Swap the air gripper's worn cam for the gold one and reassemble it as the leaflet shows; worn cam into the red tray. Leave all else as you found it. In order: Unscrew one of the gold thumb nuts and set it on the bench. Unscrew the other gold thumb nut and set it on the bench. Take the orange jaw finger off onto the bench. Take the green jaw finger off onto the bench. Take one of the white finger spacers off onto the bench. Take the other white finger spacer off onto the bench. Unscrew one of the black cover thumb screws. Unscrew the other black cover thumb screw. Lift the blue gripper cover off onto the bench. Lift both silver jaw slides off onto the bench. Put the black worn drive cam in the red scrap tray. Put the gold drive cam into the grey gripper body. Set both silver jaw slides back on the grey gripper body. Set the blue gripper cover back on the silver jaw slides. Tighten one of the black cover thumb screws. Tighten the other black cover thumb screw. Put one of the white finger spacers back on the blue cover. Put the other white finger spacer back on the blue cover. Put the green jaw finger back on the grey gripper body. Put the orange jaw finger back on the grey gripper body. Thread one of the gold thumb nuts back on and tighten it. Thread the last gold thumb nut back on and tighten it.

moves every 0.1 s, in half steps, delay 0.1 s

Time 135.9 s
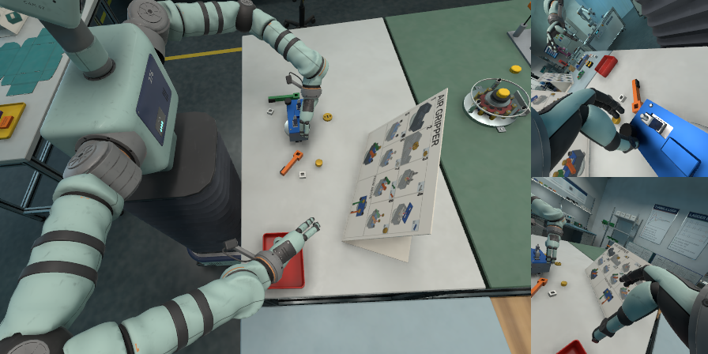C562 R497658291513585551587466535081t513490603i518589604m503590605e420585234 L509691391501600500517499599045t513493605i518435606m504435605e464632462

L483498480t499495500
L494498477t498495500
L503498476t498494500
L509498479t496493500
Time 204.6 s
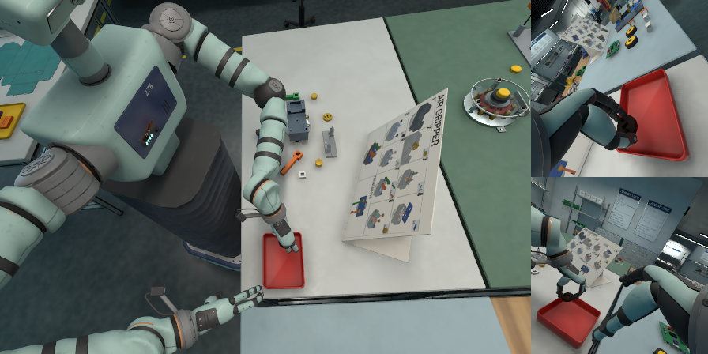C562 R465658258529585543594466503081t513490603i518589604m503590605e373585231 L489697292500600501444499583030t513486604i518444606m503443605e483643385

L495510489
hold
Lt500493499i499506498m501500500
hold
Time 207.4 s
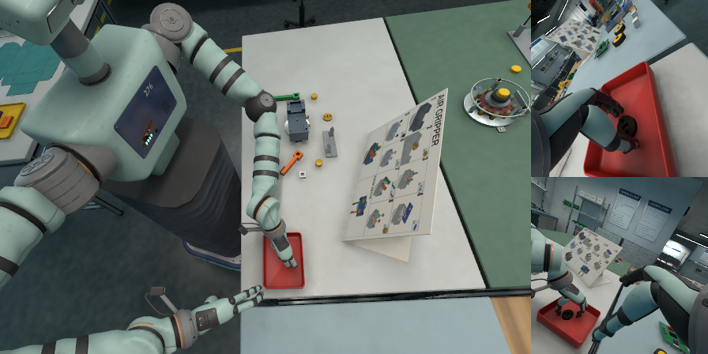C562 R465658258529585543594466503081t513490603i518589604m503590605e373585231 L488711288500600500447500584050t512493604i518430605m504431605e477648380

L498476501i500501500m500497500
L499454506t500496500i500504501m500501501
L504442519502496499500t501492500i500507501m500504501
L511440539500492500500t500501500i500503500m500505500
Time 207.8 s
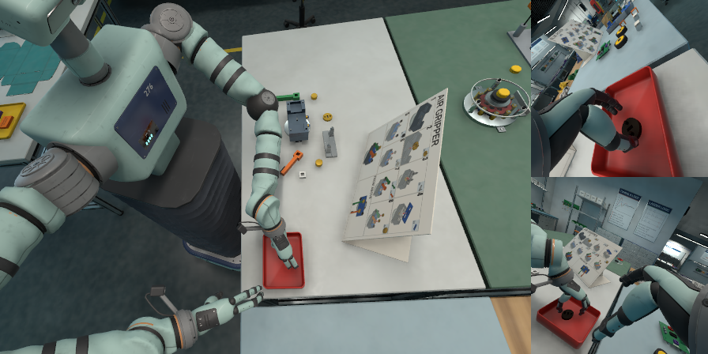C562 R465658258529585543594466503081t513490603i518589604m503590605e373585231 L488706288500600500446500584051t512490604i518427605m504426605e479646381

L521456568500484500500t500499500i500503500m500501500
L530478594500478500500t500504500i501500500m500502500e531500578
L532488604500476500500i500499500e527502586
L534490606500474500500i500499500e518504588
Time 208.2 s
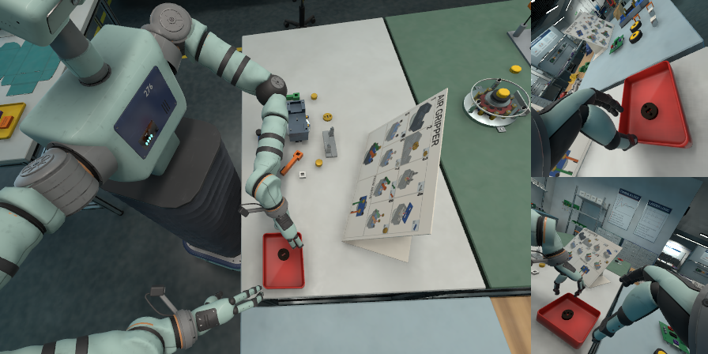C562 R465658258529585544594466503081t513490603i518589604m503590605e373585231 L492697301501600500437501578045t513488604i518432605m504429605e486645394

L534492606500474500500e513504587
L534492606501474502500e507500586
L534494606503474500500e503496586
L535492608502474499500e497492586
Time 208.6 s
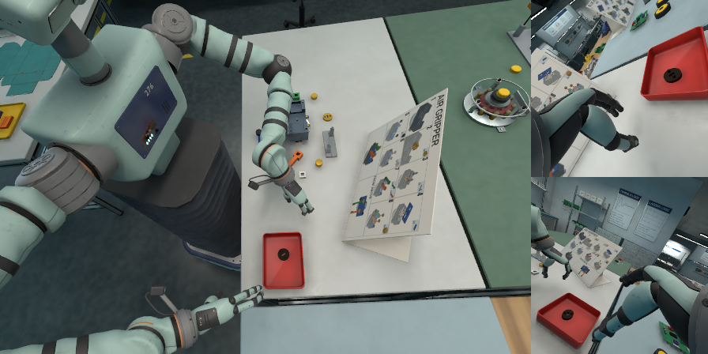C562 R465658258529585543594466503081t513490603i518589604m503590605e373585231 L500695324501600499423501564047t513490604i518431605m504431605e489645414

L536492607500474500500e493488586
L534494606500474500500e490484583
L534492606500474500500
L535492605501474502500
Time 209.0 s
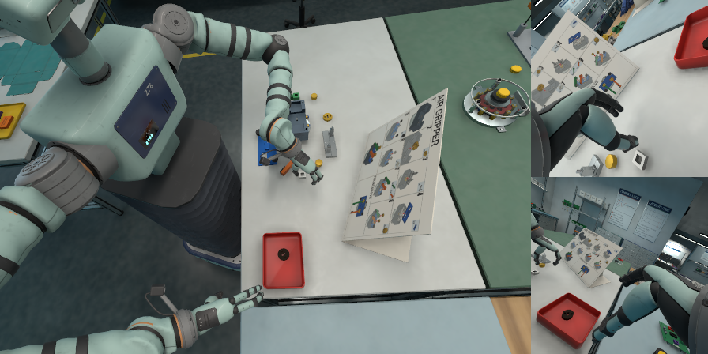C562 R465658258529585543594466503081t513490603i518589604m503590605e373585231 L508694347501600499412501548047t513490604i518431605m504431605e488643434

L535492605503474500500
L532492604502474499500
L532490604500474500500
L534490603500474500500e474460563
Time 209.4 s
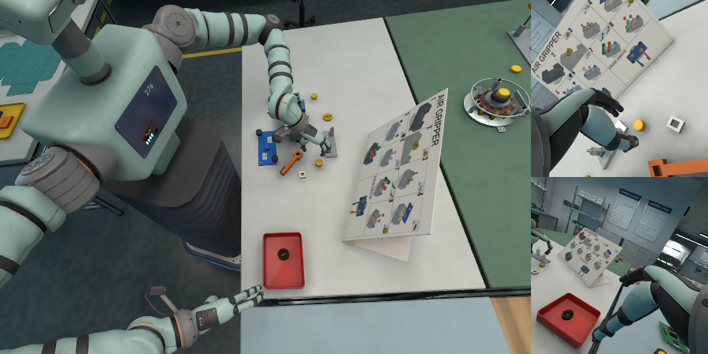C562 R465658258529585543594466503081t513490603i518589604m503590605e373585231 L516692371501600500404501529047t513490604i518431605m504431605e483637451

L534492603502476499500e474456557
L532492604502476499500
L532490604500474500500
L534492603500474500500
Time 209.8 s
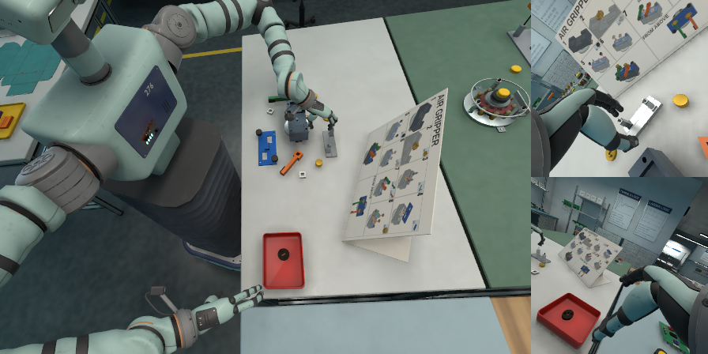C562 R465658258529585543594466503081t513490603i518589604m503590605e373585231 L524691394501600500401501510047t513490604i518431605m504431605e476628465

L532504597502476499500
L528520588502478499500
L521546564500484500500
L510566535500492500500
